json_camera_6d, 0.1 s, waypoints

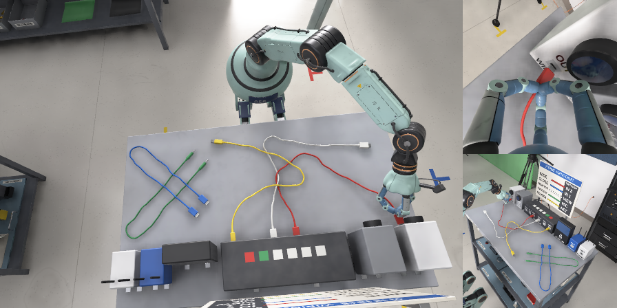R 510 183 877, 10 91 41, -92 24 -30, 1, tips 0 -9 133, 5 3 131, -8 7 134. Base. Camera 948, -7 -39 -92
{"arm": {"position": [0.510, 0.183, 0.877], "rotation": [0.375, 0.350, -0.858, -0.922, 0.241, -0.304], "gripper": 0.001, "thumb": [0.000, -0.009, 0.133], "index": [0.005, 0.003, 0.131], "middle": [-0.008, 0.007, 0.134]}, "base": [0.000, 0.000, 0.000]}

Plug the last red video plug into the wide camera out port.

{"arm": {"position": [0.510, 0.186, 0.876], "rotation": [0.375, 0.351, -0.858, -0.922, 0.241, -0.304], "gripper": 0.000, "thumb": [0.000, -0.002, 0.128], "index": [0.000, 0.000, 0.127], "middle": [0.001, 0.000, 0.127]}, "base": [0.000, 0.000, 0.000]}
